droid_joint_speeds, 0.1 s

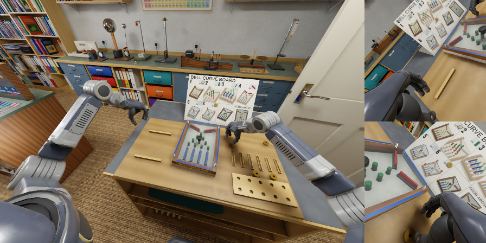R joints 37 69 -74 78 58 -64 12, 620 -145 55, 0 0 -100, 91 42 0, 39, tips 15 20 124, 24 74 126, 6 74 126, -10 40 66, -21 39 60. L joints 61 72 -57 84 73 -83 -12, 552 332 151, 0 0 -100, -90 43 0, 39, tips 15 -20 125, 24 -74 125, 6 -73 125, -10 -41 66, -21 -40 59. Torso joints 553. Base. Camera 117 19 563, 74 16 -65, 21 -98 0

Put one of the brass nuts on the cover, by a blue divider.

[0.25, -0.12, -0.10, 0.41, -0.13, -0.07, 0.16, 0.59, 0.000, 0.000, 0.000, 0.000, 0.000, 0.000, 0.000, 0.000, 0.000, 0.000, 0.000, 0.000, 0.000, 0.000, 0.000, 0.00, 0.00, 0.00, -0.01, 0.00, 0.00, 0.00, 0.60, 0.000, 0.000, 0.000, 0.000, 0.000, 0.000, 0.000, 0.000, 0.000, 0.000, 0.000, 0.000, 0.000, 0.000, 0.000, 0.001, 0.000, 0.000, 0.00]
